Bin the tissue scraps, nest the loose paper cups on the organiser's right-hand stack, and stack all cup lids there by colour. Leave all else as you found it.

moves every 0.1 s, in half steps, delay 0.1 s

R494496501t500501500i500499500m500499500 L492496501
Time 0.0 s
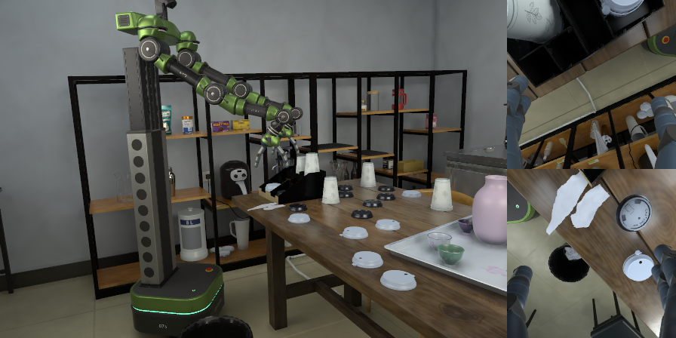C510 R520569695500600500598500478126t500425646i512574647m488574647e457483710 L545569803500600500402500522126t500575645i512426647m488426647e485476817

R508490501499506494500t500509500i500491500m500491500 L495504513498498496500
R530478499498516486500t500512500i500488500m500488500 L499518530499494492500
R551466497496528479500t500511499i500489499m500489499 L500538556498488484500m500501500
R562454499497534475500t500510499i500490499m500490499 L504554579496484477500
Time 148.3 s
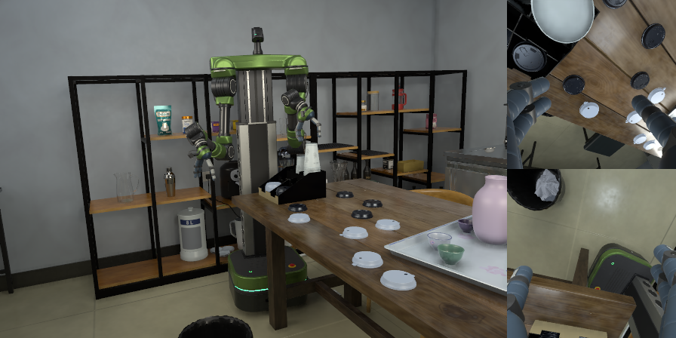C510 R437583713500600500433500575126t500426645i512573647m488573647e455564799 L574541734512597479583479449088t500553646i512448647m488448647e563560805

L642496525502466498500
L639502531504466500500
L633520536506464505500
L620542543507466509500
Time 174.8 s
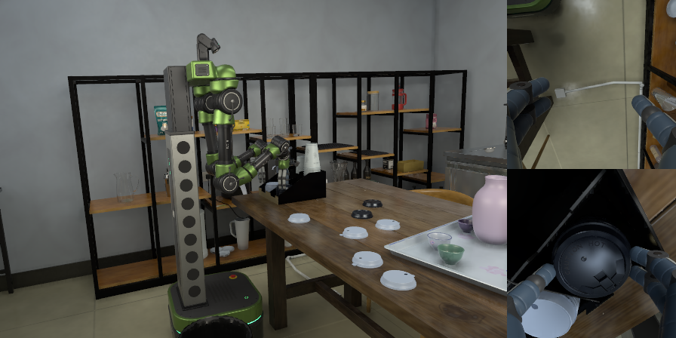C510 R538604742500600500468500405079t500452645i512549647m488549647e464587689 L508620866500600500485500599088t500553646i512448647m488448647e442587801

R500446496t500494500i500504500m500504500
R508420483500502500500i500502499m500502499
R518410462t500498500
R537424434500504500500
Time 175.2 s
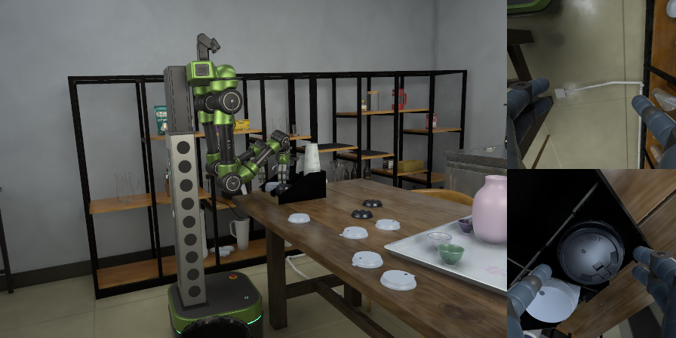C510 R540593740500600500467500406088t500447645i512552646m488552647e470587692 L508620866500600500485500599088t500553646i512448647m488448647e442587801

R554446411500506500500
R571466401500508500500
R583476402500510500500
R598486414498510500500
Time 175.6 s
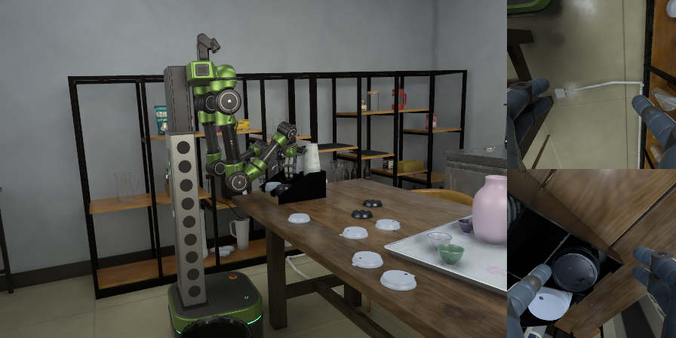C510 R551586725500600501463501407088t500447645i512552646m488552646e480587694 L508620866500600500485500599088t500553646i512448647m488448647e442587801

R607496425498510500500
R615506438498510500500
R620516448498512500500
R621522457498510498500
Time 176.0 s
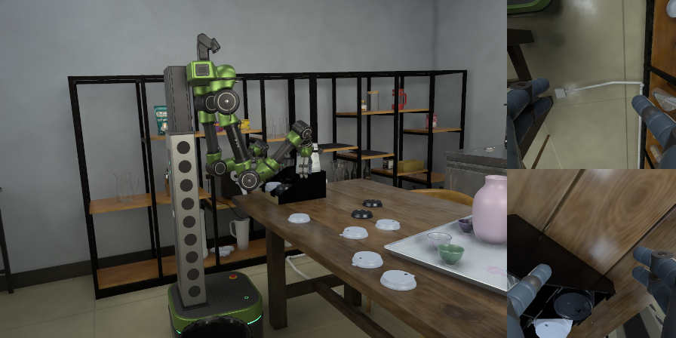C510 R567586714499600501458500409088t500447645i512552646m488552646e491585694 L508620866500600500485500599088t500553646i512448647m488448647e442587801

R623524461498510498500
R624526465498510498500
R626526467500512498500
R626526471500510498500
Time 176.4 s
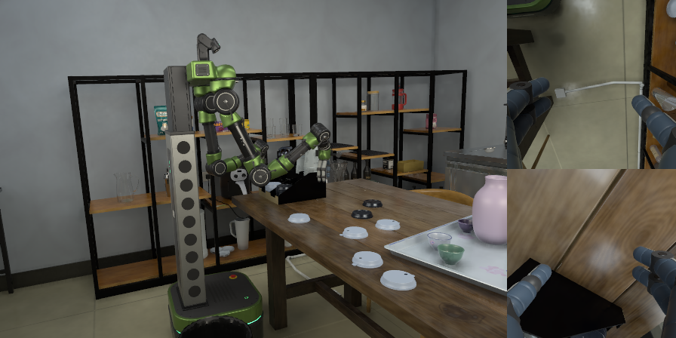C510 R588590707499600500453500412088t500447645i512552646m488552646e505580692 L508620866500600500485500599088t500553646i512448647m488448647e442587801

R626526473500510498500
R627526475498510498500
R629526480498510498500
R629524482498510496500
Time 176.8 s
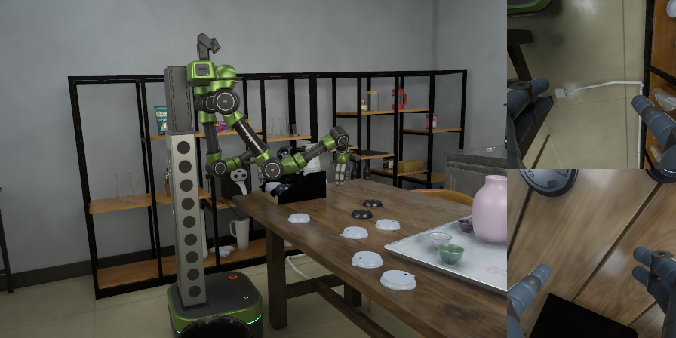C510 R613596702498600500447499415088t500447645i512552646m488552646e524570690 L508620866500600500485500599088t500553646i512448647m488448647e442587801

R626524483500510496500
R618528484500510496500
R608534485498510496500
R585540491
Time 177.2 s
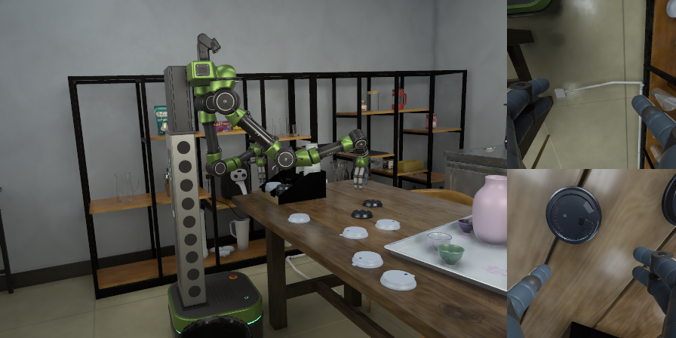C510 R632600699499600501443500418088t500447645i512552646m488552646e535561689 L508620866500600500485500599088t500553646i512448647m488448647e442587801

R559542494498504498500
R532530499
R514516501500502498500
hold
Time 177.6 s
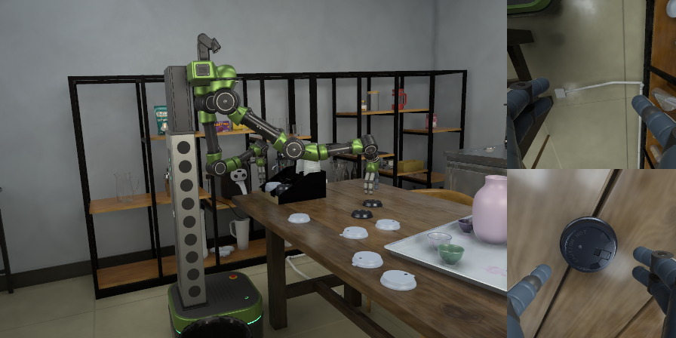C510 R642606698499600500441499419088t500447645i512552646m488552646e545550688 L508620866500600500485500599088t500553646i512448647m488448647e442587801

hold
hold
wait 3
R496498502
hold
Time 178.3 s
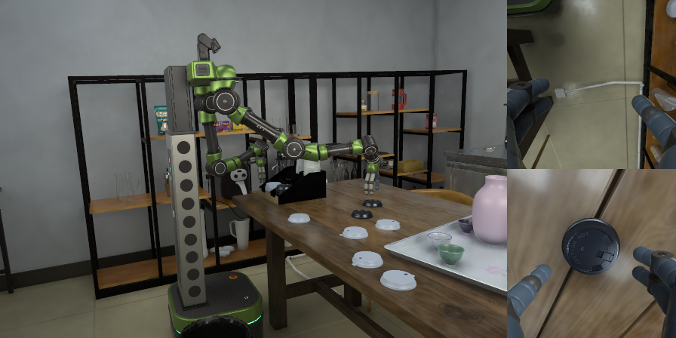C510 R642606698500600500440500420088t500447645i512552646m488552646e545550688 L508620866500600500485500599088t500553646i512448647m488448647e442587801

hold
hold
R498528502t500496500i500503500m500503500
R498558504t500495500i500505500m500505500
R496572504
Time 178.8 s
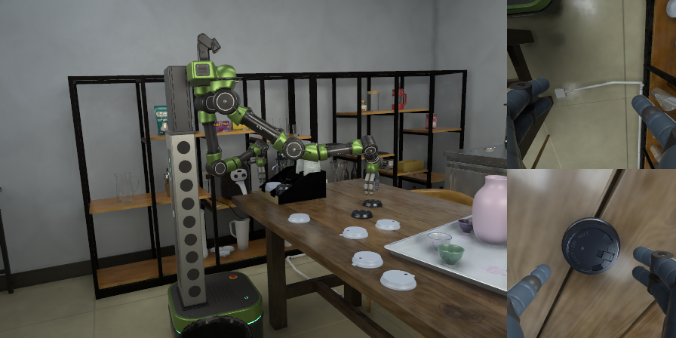C510 R642607698500600500440500420089t500446645i512552646m488553646e545550688 L508620866500600500485500599088t500553646i512448647m488448647e442587801

R496566502
R496544502
R498522500
hold
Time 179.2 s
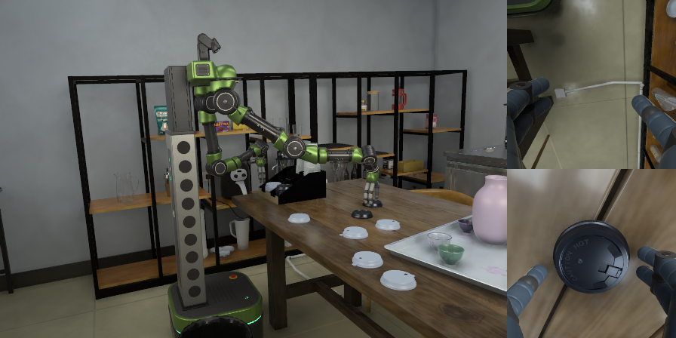C510 R642619699499600500440500420097t500442645i512556646m488557646e546549689 L508620866500600500485500599088t500553646i512448647m488448647e442587801

R498500500
hold
hold
Rt500505500i500495500m500495500
Rt500513500i500487500m500488500
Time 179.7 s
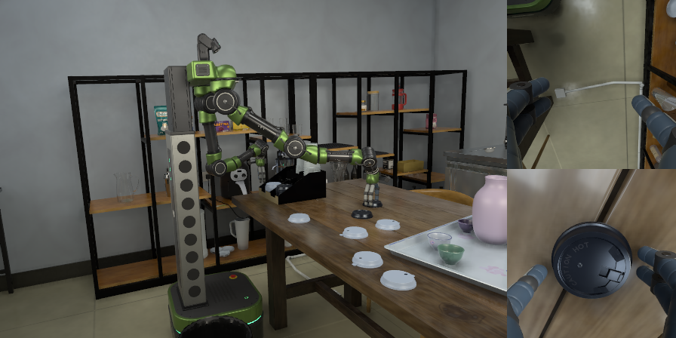C510 R642620699500600500440500420097t500442645i512556646m488557646e546548688 L508620866500600500485500599088t500553646i512448647m488448647e442587801

Ri500487500m500487500
Rt500512500i500487500m500488500
Rt500501500i500499500m500499500
Rt500505500i500498500m500498500
Rt500509500i500495500m500495500
Ri500494500
Rt500510500i500492500m500492500
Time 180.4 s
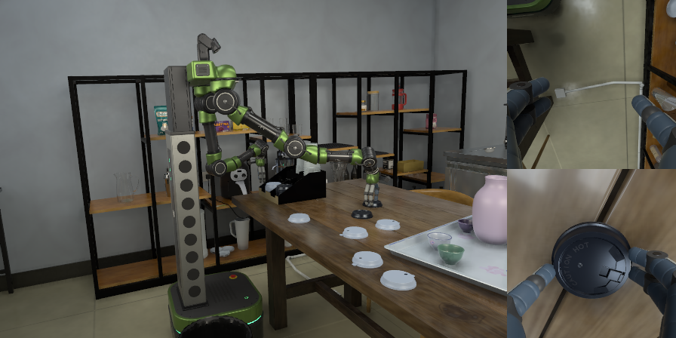C510 R642620699500600500440500420076t500453645i512546646m488547646e546548689 L508620866500600500485500599088t500553646i512448647m488448647e442587801

R496500500i500491500
hold
Rm500492500
R496502500
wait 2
R492474499
R484448500
R461426504500498500500
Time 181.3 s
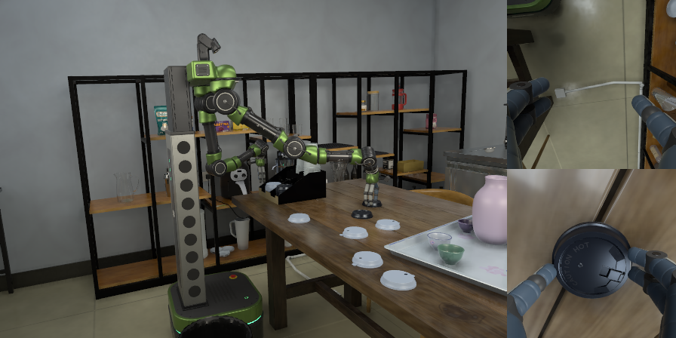C510 R641618699499600500440500420075t500453645i512546646m488546646e546549688 L508620866500600500485500599088t500553646i512448647m488448647e442587801

R433424507500494500500
R402434512500492500500
R384448514500490500500
R372458516500490502500
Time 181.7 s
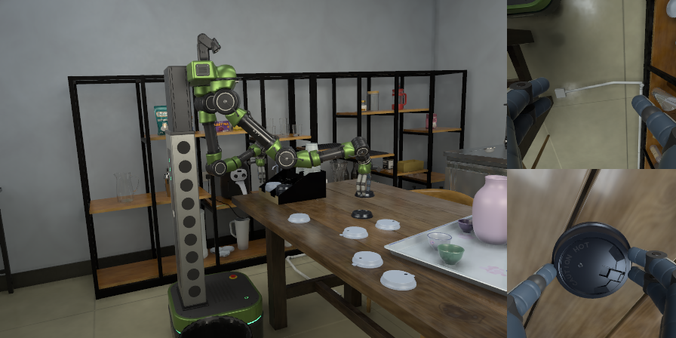C510 R630607700501600500443501418075t500453645i512546646m488546646e536560689 L508620866500600500485500599088t500553646i512448647m488448647e442587801

R368462516500490502500 L500500500
R365462518500490502500
R365462520500490502500
R367462524500490502500
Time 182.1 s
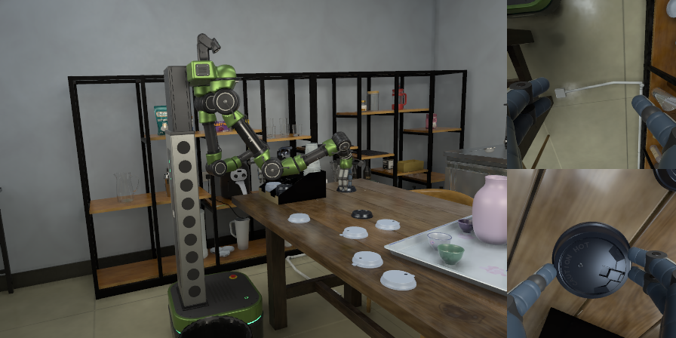C510 R608600703501600500448501415075t500453645i512546646m488546646e520573690 L508620866500600500485500599088t500553646i512448647m488448647e442587801

R368462526500488502500
R368462528500488502500
R368462530500488502500
R370462534500490502500
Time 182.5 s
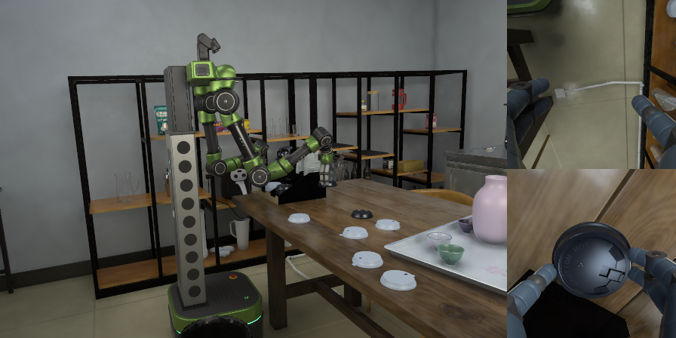C510 R586594707501600500453500412075t500453645i512546646m488546646e505581692 L508620866500600500485500599088t500553646i512448647m488448647e442587801

R371462539502490502500
R375462545502490502500
R378466551502490500500
R381474562500488502500
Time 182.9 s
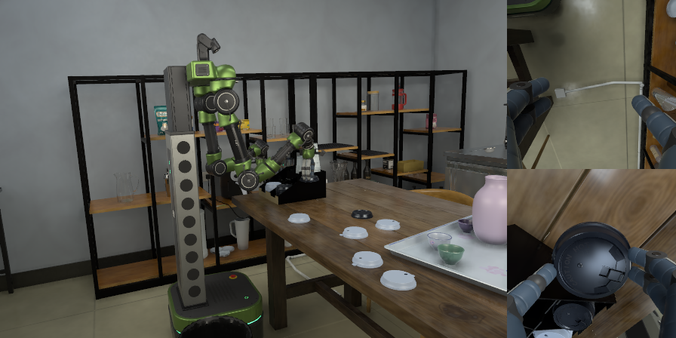C510 R565587714501600500458501409075t500453645i512546646m488546646e491585693 L508620866500600500485500599088t500553646i512448647m488448647e442587801

R386484572500488502500
R398492586500488504500
R414500593500490502500
R430512589502492502500
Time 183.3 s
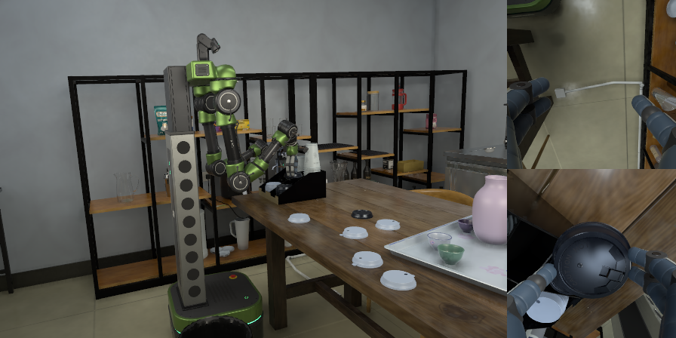C510 R546585727501600500464500407075t500453645i512546646m488546646e479587694 L508620866500600500485500599088t500553646i512448647m488448647e442587801

R448524577502494502500
R464536554
R478544534
R488548519502498500500
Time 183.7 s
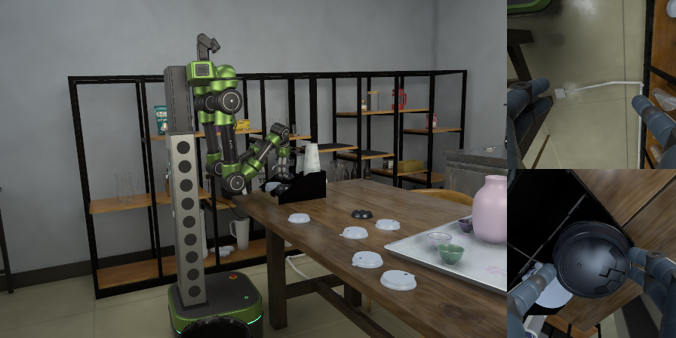C510 R538589739500600499467499405075t500453645i512546646m488546646e473587693 L508620866500600500485500599088t500553646i512448647m488448647e442587801

R495546510
R501542508
R505538509
R503534506
